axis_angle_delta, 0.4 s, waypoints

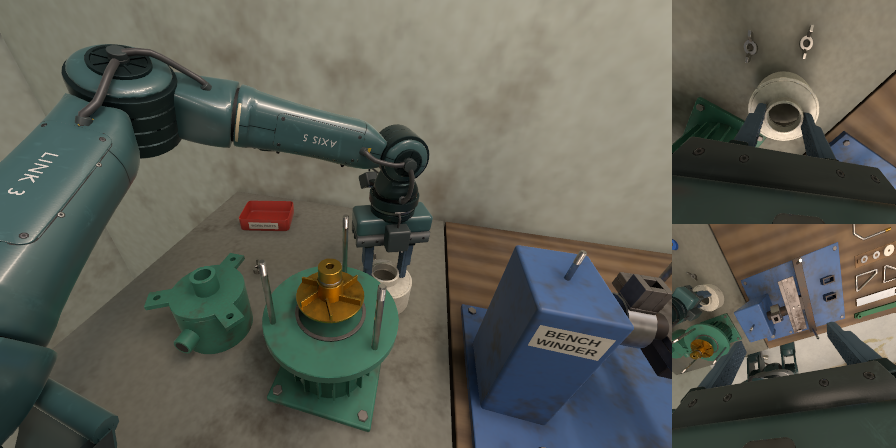R 423 -201 382, 0 0 -100, 0 -100 0, 110. L 485 87 69, 0 0 -100, 47 -88 0, 48. Base. Head 21 34. Camera 112 32 418, 77 30 -57, 36 -93 0

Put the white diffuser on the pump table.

right position: 0.0 0.0 0.0
left position: 0.0 0.0 -1.0; rotation: -0.32 -0.90 -0.29 0.1; gripper: 3.8
base: 0.0 0.0 0.0
